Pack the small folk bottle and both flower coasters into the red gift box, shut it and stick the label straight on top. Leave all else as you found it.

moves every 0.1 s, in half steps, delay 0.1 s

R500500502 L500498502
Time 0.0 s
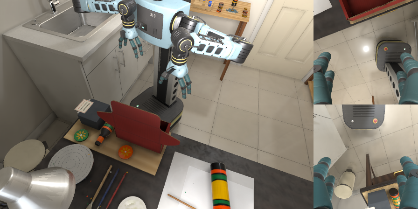C550 R471638470500600500575500434112t519434631i519566631m481566631r481434631e407595509 L526635397500600500425500566111t519566631i519434631m481434631r481566631e594604423

R500496504 L500496504
R500488504e500490500 L500488504e500488500
R500476504e500476500 L500474504e500476500
R500462502e500462500 L500460502e500460500
R500450502e500450500 L498448502e498450498
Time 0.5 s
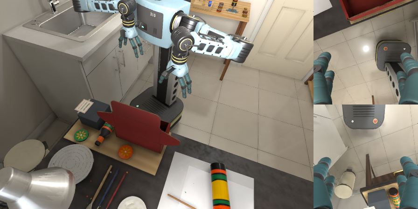C550 R471636470500600500575500434112t519434631i519566631m481566631r481434631e407592509 L526633397500600500425500566111t519566631i519434631m481434631r481566631e594601423

R500436502e502442500 L498436502e496444496
R500434504e502442500 L498434504e496444496
R498438504e500446500 L500438504e498446498
R498442504e500448500 L500442504e498446498
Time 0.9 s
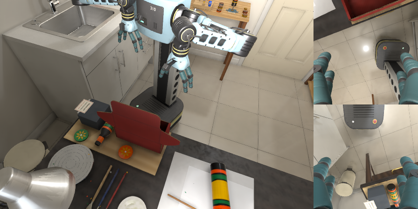C550 R471627470500600500575500434112t519434631i519566631m481566631r481434631e407585509 L526624397500600500425500566111t519566631i519434631m481434631r481566631e593594423

R498446502e500448500 L500446502e500446500
R500446502e500446500 L500444502e500444500
R500444502e500444500 L500442502e500444500
R500444502e500446500 L500444502e500444500
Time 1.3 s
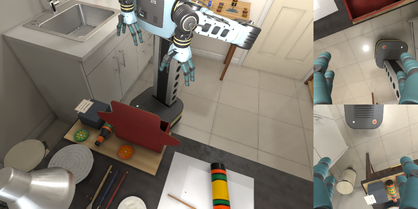C550 R471618470500600500575500434112t519434631i519566631m481566631r481434631e407576509 L526615397500600500425500566111t519566631i519434631m481434631r481566631e593586423

R500444504e500446500 L500444504e500444500
R500444504e500444500 L500442504e500444498
R500446504e500446500 L500444504e500446500
R500446504e500446500 L500444504e498446498
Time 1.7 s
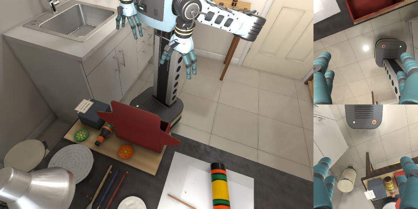C550 R471608470500600500575500434112t519434631i519566631m481566631r481434631e407565509 L526605397500600500425500566111t519566631i519434631m481434631r481566631e593575423

R500448502e500450500 L500448502e500448500
R500448502e500450500 L500448502e500448500
R500448502e500450500 L500448502e500448498
R498448504e500450500 L498446504e498448498
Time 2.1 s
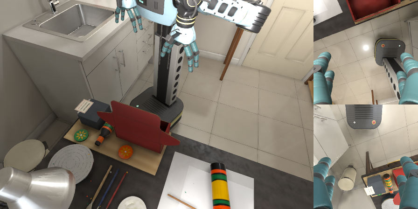C550 R471601470500600500575500434112t519434631i519566631m481566631r481434631e407559509 L526598396500600500425500566111t519566631i519434631m481434631r481566631e593568423

R498450504e500450500 L498448504e500448498
R498448504e500450500 L498448504e500448500
R500452504e500450500 L500452504e500448500
R500460504e500454498 L500460504e502450502
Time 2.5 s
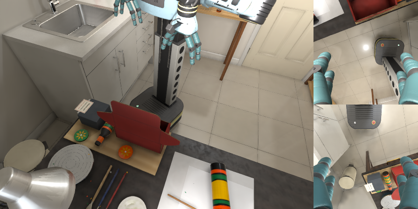C550 R471593470500600500575500434112t519434631i519566631m481566631r481434631e407551509 L526590397500600500425500566111t519566631i519434631m481434631r481566631e593560423

R500474504e500468498 L500472504e502464502
hold
hold
hold
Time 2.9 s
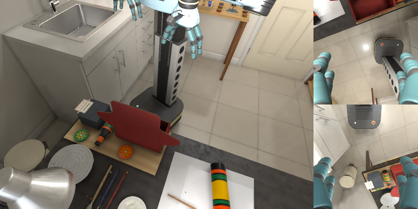C550 R471588470500600500575500434112t519434631i519566631m481566631r481434631e407545509 L526585397500600500425500566111t519566631i519434631m481434631r481566631e594554423

hold
B502501501
B507505504
R500498502 B514511509
B523517514
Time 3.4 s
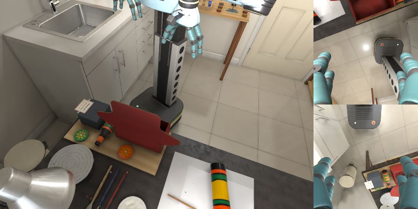C550 R471587469500600500575500434112t519434631i519566631m481566631r481434631e407545507 L527584396500600500425500566111t519566631i519434631m481434631r481566631e594554422

B531523519
B538529524
B544534527
B549537530
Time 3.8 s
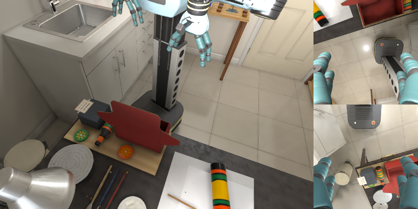C550 R473587452500600500578500438112t519434631i519566631m481566631r481434631e407545487 L532584382500600500422500562111t519566631i519434631m481434631r481566631e598553412

B552540532
B554542534
B556543535
B556543535
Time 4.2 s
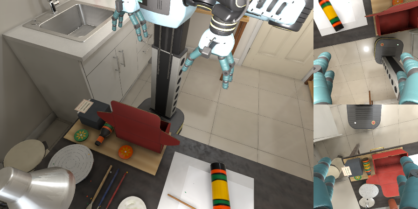C550 R480587416500600500584500446112t519434631i519566631m481566631r481434631e411545440 L546585353500600500415500553111t519566631i519434631m481434631r481566631e610554388

B555542534
B552540532
B548536530
B542532527
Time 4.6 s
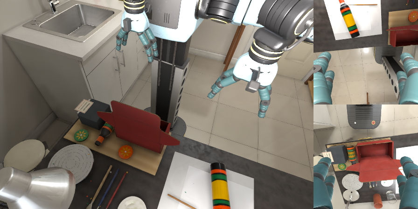C550 R488588388500600500589500454112t519434631i519566631m481566631r481434631e416544411 L560585331500600500411500546111t519566631i519434631m481434631r481566631e618554374

B537528523
B530523518
B522517514
B514510509
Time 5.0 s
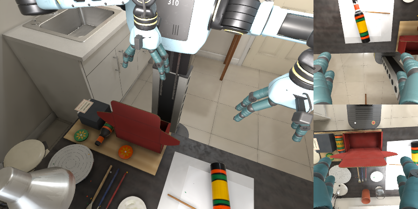C550 R497587365500600500592500461112t519434631i519566631m481566631r481434631e424544381 L573585313500600500408500539111t519566631i519434631m481434631r481566631e629554360

hold
hold
hold
hold
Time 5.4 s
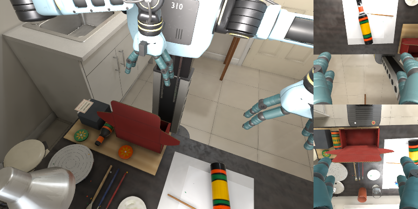C550 R499587362500600500592500462112t519434631i519566631m481566631r481434631e424544379 L574585311500600500408500538111t519566631i519434631m481434631r481566631e629554359

hold
hold
hold
hold
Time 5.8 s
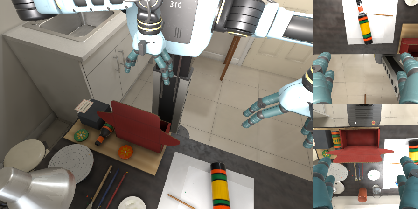C550 R499587362500600500592500462112t519434631i519566631m481566631r481434631e425545379 L574585311500600500408500538111t519566631i519434631m481434631r481566631e629554359

hold
hold
hold
hold
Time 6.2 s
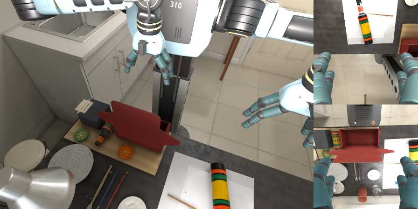C550 R498587363500600500592500462112t519434631i519566631m481566631r481434631e425545379 L574584312500600500408500538111t519566631i519434631m481434631r481566631e629554359

E498501
E483505
E455514
E421524
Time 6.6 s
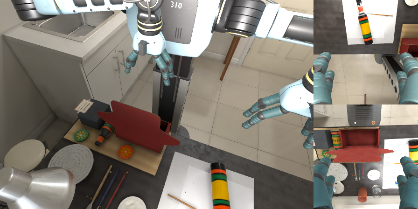C550 R499587362500600500592500462112t519434631i519566631m481566631r481434631e425545379 L574585311500600500408500538111t519566631i519434631m481434631r481566631e629554359

E389534
E367541
E357543
E363542
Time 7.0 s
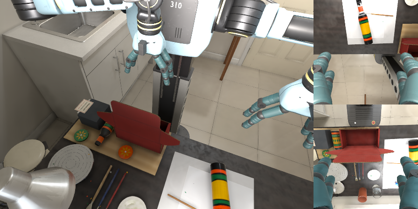C550 R498587362500600500592500462112t519434631i519566631m481566631r481434631e425545379 L574584311500600500408500538111t519566631i519434631m481434631r481566631e629554359

E383536
E415526
hold
hold
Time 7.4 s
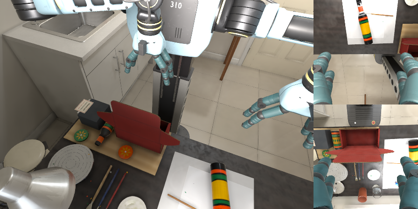C550 R498587362500600500592500462112t519434631i519566631m481566631r481434631e425545379 L574584311500600500408500538111t519566631i519434631m481434631r481566631e629554359

hold
hold
hold
hold
hold
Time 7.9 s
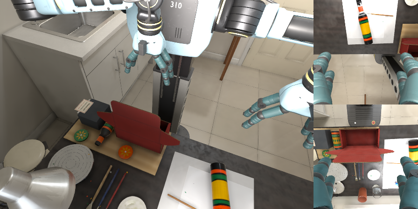C550 R498587362500600500592500462112t519434631i519566631m481566631r481434631e425545379 L574584311500600500408500538111t519566631i519434631m481434631r481566631e629554359

R497502500
R489516483500502494500
R470548449502506484500e464536518
R433598406502510476500e436564537
R380662374499514470500e411590564 Le500500500
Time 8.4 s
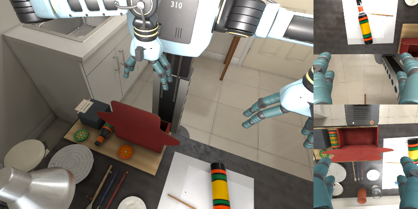C550 R497591358504600501592496460112t519434631i519566631m481566631r481434631e423547379 L575584311500600500408500538111t519566631i519434631m481434631r481566631e629554359

R312730373493516476500e395610596
R244792414489512489500e394620629
R193828491489504505500e403610653
R178826579493494521500e420586662
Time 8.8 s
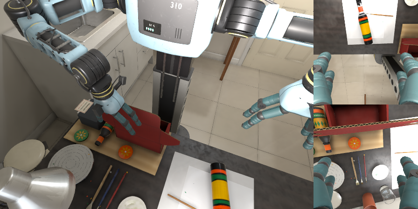C550 R468628338517598499587484454112t519434631i519566631m481566631r481434631e408563392 L574585311500600500408500538111t519566631i519434631m481434631r481566631e629554359

R202786647498484530500
R260718669502480531500
R340638636504484524500
R414572584504490516500
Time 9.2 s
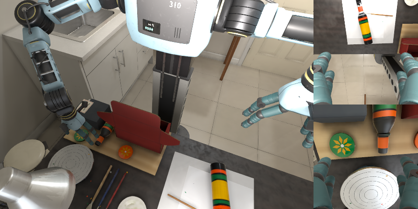C550 R423671357505600498592495460112t519434631i519566631m481566631r481434631e397575416 L574584312500600500408500538111t519566631i519434631m481434631r481566631e630554359

hold
hold
hold
hold
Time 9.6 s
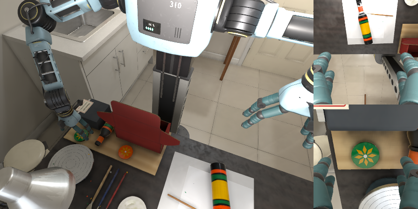C550 R415677364500600500593500463112t519434631i519566631m481566631r481434631e396576422 L574584311500600500408500538111t519566631i519434631m481434631r481566631e629554359

hold
hold
R500498503
R500498503
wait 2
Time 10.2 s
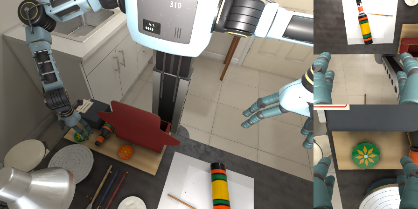C550 R415677365500600500593500463112t519434631i519566631m481566631r481434631e395576422 L574584311500600500408500538111t519566631i519434631m481434631r481566631e629554359

Rt500507500i500493500m500493500r500507500
Rt500512500i500488500m500488500r500512500
Rt500511500i500489500m500489500r500511500
Rt500511500i500489500m500489500r500511500
Rt500511500i500489500m500489500r500511500
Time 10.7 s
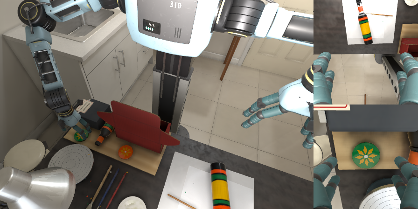C550 R415677365500600500593500463093t519446631i519555632m481555631r481445632e395576422 L574584311500600500408500538111t519566631i519434631m481434631r481566631e629554359

Rt500511500i500489500m500489500r500511500
Rt500502500i500500499m500500499r500500499
Rt500507500i500489500m500489500r500511500
Rt500503500i500496500m500496500r500504500
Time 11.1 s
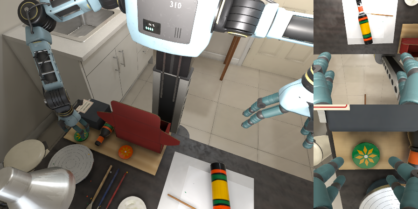C550 R415677365500600500593500463075t519455631i519547631m481547631r481453631e395576422 L574584311500600500408500538111t519566631i519434631m481434631r481566631e629554359

hold
Rt500506499i500490499m500490499r500510499
Rt500515498i500477497m500477497r500522497
R500504503t500499500i500501500m500501500r500499500
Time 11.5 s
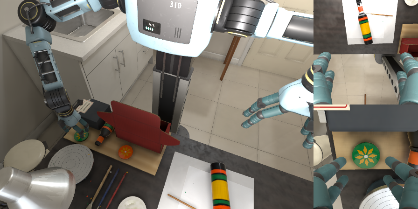C550 R415677365500600500593500463053t519465631i519534631m481534631r481466631e395576422 L574584311500600500408500538111t519566631i519434631m481434631r481566631e629554359

R503520506
R505538511
R505554511r500494500
R504560510
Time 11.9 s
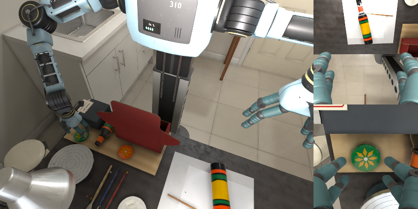C550 R416682366500600500593500463065t519459631i519540631m481540631r481460631e396578421 L574584311500600500408500538111t519566631i519434631m481434631r481566631e629554359

R503554506
R501542504
R500524503
hold
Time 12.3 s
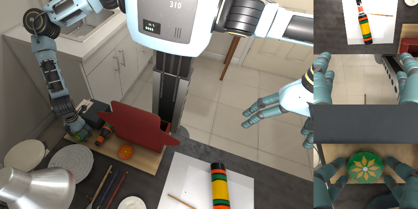C550 R416690366500600500593500463066t519459631i519541631m481541631r481459631e399582419 L574584311500600500408500538111t519566631i519434631m481434631r481566631e629554359

R500504503
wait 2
Rt500505500i500496500m500495500r500505500
R500500503
Ri500495500
